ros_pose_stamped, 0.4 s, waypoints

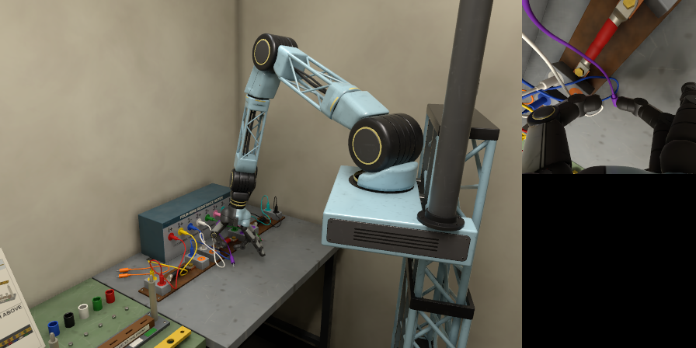R 581 -288 51, 16 8 -98, -93 -33 -17, 22, tips 0 -24 158, 30 120 161, 0 22 160, -30 123 158. Base. Camera 78 1042 832, 26 -91 -32, -96 -28 1
pose: {position: {x: 0.5811, y: -0.2877, z: 0.0511}, orientation: {x: -0.815, y: 0.573, z: -0.042, w: 0.076}}
gripper: {position: 0.0221}
thumb: {thumb_x: 0.0000, thumb_y: -0.0237, thumb_z: 0.1581}
index: {index_x: 0.0303, index_y: 0.1203, index_z: 0.1607}
middle: {middle_x: 0.0000, middle_y: 0.0217, middle_z: 0.1597}
ring: {ring_x: -0.0303, ring_y: 0.1232, ring_z: 0.1581}
base: {forward: 0.0000, left: 0.0000, turn_left: 0.000}

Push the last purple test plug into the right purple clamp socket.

pose: {position: {x: 0.5821, y: -0.2961, z: 0.0525}, orientation: {x: -0.757, y: 0.647, z: 0.010, w: 0.084}}
gripper: {position: 0.0216}
thumb: {thumb_x: 0.0000, thumb_y: -0.0234, thumb_z: 0.1576}
index: {index_x: 0.0303, index_y: 0.1244, index_z: 0.1573}
middle: {middle_x: 0.0000, middle_y: 0.0217, middle_z: 0.1607}
ring: {ring_x: -0.0303, ring_y: 0.1245, ring_z: 0.1566}
